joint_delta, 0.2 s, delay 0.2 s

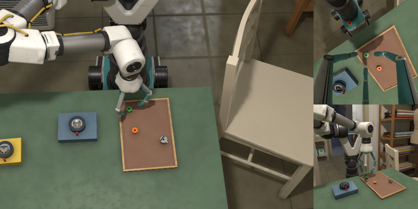R joints 121 27 -107 143 99 -71 81, 363 -2 61, 0 -1 -100, 86 51 -1, 61, tips 0 -37 199, 32 19 200, -32 18 200. Torso joints 249. Camera 1137 -8 1550, -46 6 -89, 3 100 5

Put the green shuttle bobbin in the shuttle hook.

R497498499504491504505499t500501499i500500500m501500500
